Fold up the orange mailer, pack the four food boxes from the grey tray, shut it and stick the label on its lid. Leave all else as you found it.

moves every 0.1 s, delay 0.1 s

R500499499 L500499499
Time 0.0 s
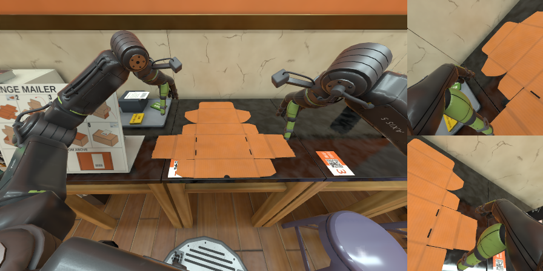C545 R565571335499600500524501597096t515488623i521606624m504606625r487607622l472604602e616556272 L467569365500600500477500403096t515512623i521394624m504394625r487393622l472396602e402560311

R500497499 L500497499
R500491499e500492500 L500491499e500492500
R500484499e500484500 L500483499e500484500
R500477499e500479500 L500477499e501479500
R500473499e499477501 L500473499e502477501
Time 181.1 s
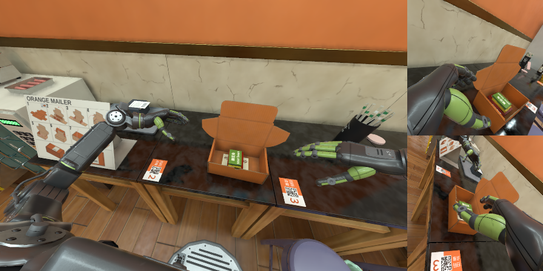C545 R585587300480597516424474560045t574576593i525634607m504638616r484626613l465608599e633555209 L476590352581548466452520414080t515501624i521406626m504406625r488405622l473408608e391595285

Rt490516488i501505494m500510491r498513488l497507493
Rt495505497i501506494m500507493r499505494l498505495
R499499500501500500500t495502500r500503497
R497498504t495502500
R492495511502498501500l500501499
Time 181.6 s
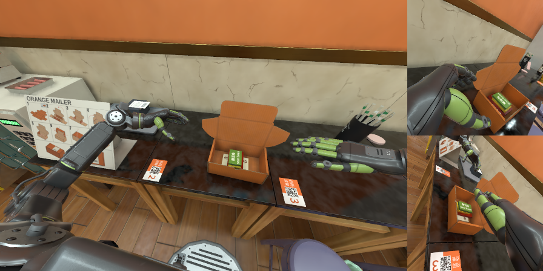C545 R585587301479596517424473559030t556603574i527643597m504653602r482645597l460623585e633555210 L476590353581548466452520414080t515501624i521406626m504406625r488405622l473408608e391595285

R486491519505497503500
R480488526507496505500e501518529
R476486531507496507500l500499500e499528538
R474484532507497509500e496532539
R476482530508498511500e493531534
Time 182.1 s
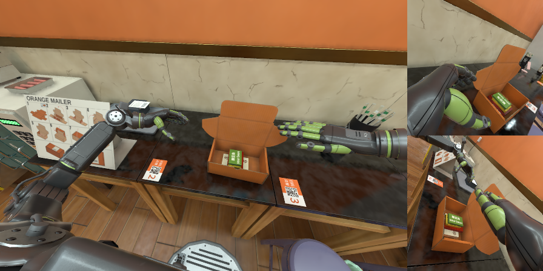C545 R574581316468591526424459551029t556604574i527643597m504653602r482645598l460622586e633566226 L476590352581548466452520414080t515501624i521406626m504406625r488405622l473408608e391595285

R479482526508499512500e490532530
R483484521506500512500e489530524
R488488516504501510500e490523518
R494492510503501507500e492516512
R498496503
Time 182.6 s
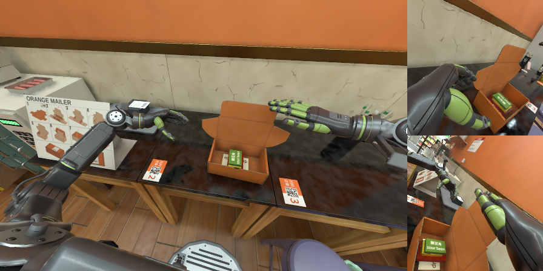C545 R565573328451581534434441546029t556604574i527643597m504653602r482645598l460622585e628580238 L476591352581548466452520414080t515501624i521406626m504406625r488405622l473408608e391595284

R499498500
R499499499500500500500
hold
Lt500499500i500501500m500501500r500501500l499501500
R497500504 L505495506t500495500i500504500m500505500r500505500l500504501
R493501512 L512488515
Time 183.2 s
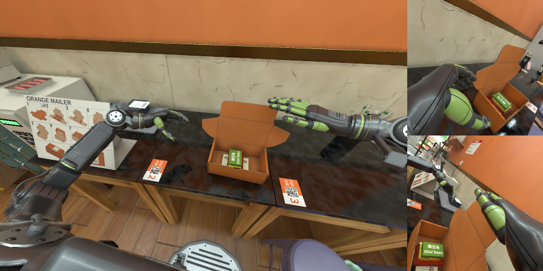C545 R565573328451580534434440546029t556604574i527643597m504653602r482645598l460622585e628581239 L476591352581548466452520414079t515501624i521406626m504406625r488405622l473408608e391595284

R488502520 L523483524500501499500t500496500i500504500m500505500r500505500
R483503527 L533481528t500496500i500505500m500505500r500505500l499498499
R481504530 L543484524500501500500t500496500
R482506529 L549488516t500495500i500502500m500501500
R484506525 L553495506t500485500i500507500m500504500
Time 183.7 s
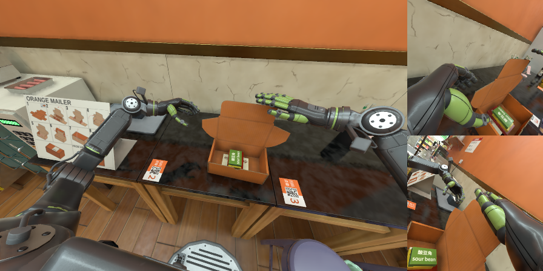C545 R558575340451580533434440546029t556604574i527643597m504653602r482645598l460622585e622583252 L490583364581547464451520415065t515494624i521413625m504414625r488413622l474416610e405595300

R487506520 L554501497t500496500i500503500m500502500
R492509512 L546505492501500500500t500502500i500500499m500501500
R496515504 L533505492i500497500m500498500
R499516499 L522502496
R499513497 L516500500m500499500
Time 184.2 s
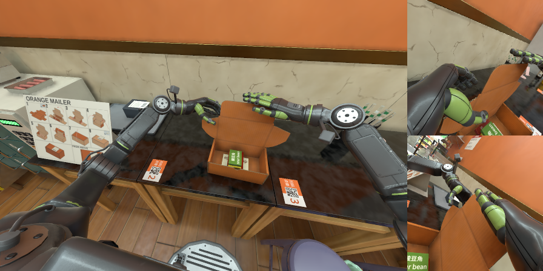C545 R552581349451580534434440546029t556604574i527643597m504653602r482645598l460622585e616586260 L515584364580548464450520415059t515490625i521415625m504415625r488414622l473416610e419596307

R498509492502500500500 L510499502
R496507484505500499500
R494510480506500499500r500499501 L500499500
R494513480505500499500e507507479
R495515486503500499500r500499500
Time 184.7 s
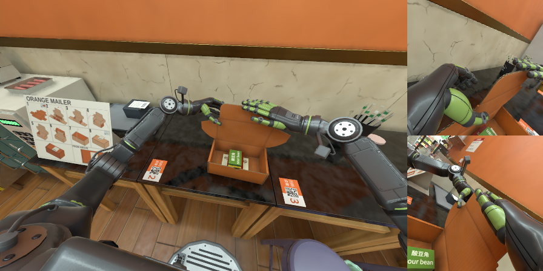C545 R551586344452578540433438541029t556604574i527643597m504653602r482645598l460622585e618590254 L520584365580548464451520415062t515491625i521415625m504415625r488414622l473416610e423596309

R497517492r500500499
R497519493500499501500
R496522491501499501500r499500500
R496527492503499500500r499499501 L489498499
R497530497508500499500 L473496497e477496492
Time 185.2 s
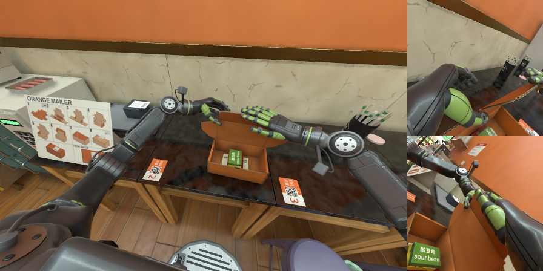C545 R550589339455576547431437536030t556604574i527643597m504653602r483645597l460622585e620592247 L520584366580548465451520415062t515492625i521415625m504415625r488414622l473416610e423597310

R497528498513500498500 L457494499
R496529495514500497500r500501500 L445492504
R497529497516500497500 L451495506500497499500
R499526503519499496500 L468501507500493498500
R502523511522500495500 L480506507500491498500
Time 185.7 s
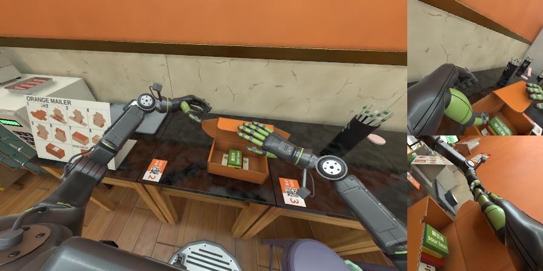C545 R549605337459563566427434518030t556604574i527643597m504653602r482645597l460622585e612607235 L497582367582547468454521414062t515492625i521415625m504415625r488414622l473416610e408595302

R504519517524500494500 L483507507500491498500
R504514520523500494500 L483506506501490497500
R505510520521501494500e471520510 L483506507501490497500
R507498502509501498500e494505498 L483505506500490498500
R509483475492501504500e524486479 L483506506500490498500
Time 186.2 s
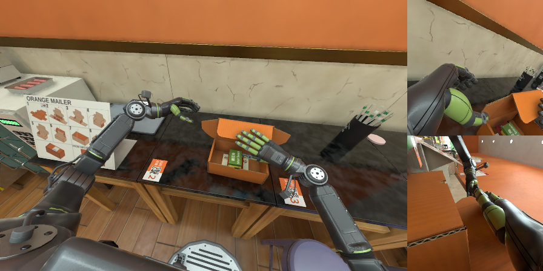C545 R552612346464537586420440492030t556604574i527643597m504653602r482645598l460622585e599619236 L488585371589543484472523407062t515492625i521415626m504415625r488414622l473416610e401597295

R514478451479502511500 L487504504501492498500
R518485438472503518500l501499501 L490503503501494498500
R522492441471504523500l500501500 L494501502500496499500
R525497452471506525500
R529499467473508525500e514471458
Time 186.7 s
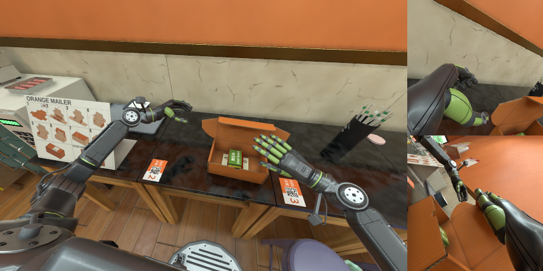C545 R559605322457556570437425522030t556604574i527643597m504653602r482645598l460622585e614607214 L482587374591541495484524404062t515492625i521415625m504415625r488414622l473416610e398598291

R533497480474508525500
R537493493474509526500l500501499
R541490504474510527500e508485495
R544488514475510527500e507490504
R544485520476510526500e511487512
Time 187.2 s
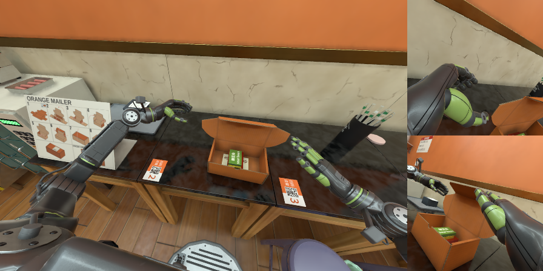C545 R577603313437560549483428567030t556604574i527643597m504653602r482645598l460624584e620594200 L482587375591541495484524404062t515492625i521415626m504415625r488414622l473416610e398598291

R545484524476511526500e514482516
R545485525476512526500e515478518
R539486521479510523500e512480517
R529489515484507517500
R517493509491505510500
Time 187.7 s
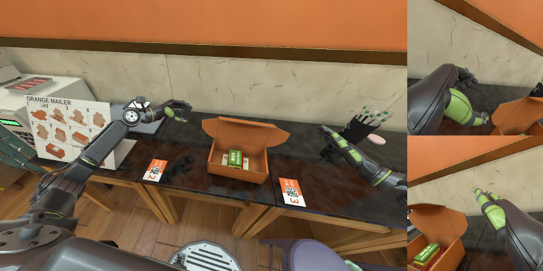C545 R602594325419543540528469591030t556604574i527643597m504653602r482645598l460624584e628583210 L482588374591541495484524404062t515492625i521415626m504415625r488414622l473416610e398598291

R507496503496503504500
hold
hold
hold
hold
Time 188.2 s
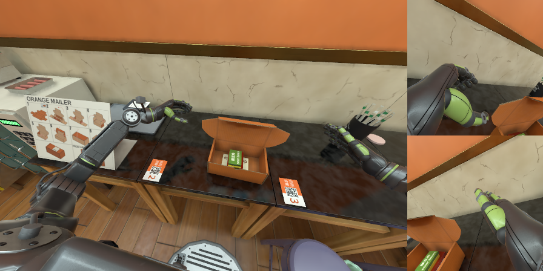C545 R605593326418541540533476591030t556604574i527643597m504653602r482645598l460624584e628581210 L482588374591541495484524404062t515492625i521415625m504415625r488414622l473416610e398598291

hold
Re495514501
Re491524503
R499498499e488528504
Re486529506
R499498500501500500500e484530508
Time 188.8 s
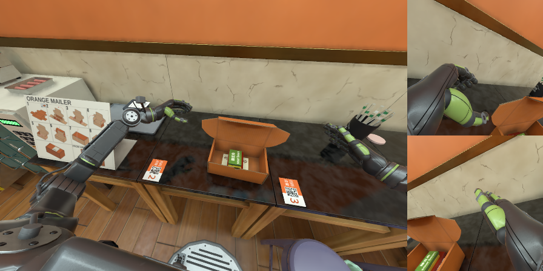C545 R605593326418541540533476591030t556604574i527643597m504653602r482645598l460624584e625590211 L482588374591541495484524404062t515492625i521415625m504415625r488414622l473416610e398598291

Re483530511
Re481530513
R500499499e479528515
Re485518512
hold
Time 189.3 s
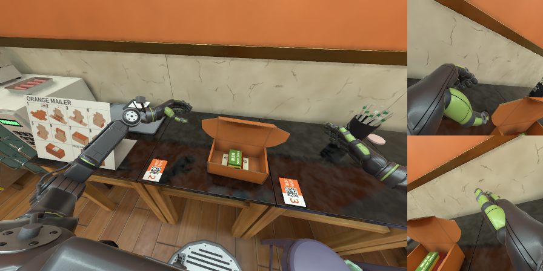C545 R605593327418540541533476591030t556604574i527643597m504653602r482645598l460624584e615606217 L482588374591541495484524404062t515492625i521415625m504415625r488414622l473416610e398598291

hold
hold
Rt504497502i499498502m500499501
Rt520478513i498489511m500492507r501497502
Rt520449532i496479519m500479516r502490510l502496505
Rt497422544i495471521m500468518r504480516l506489512
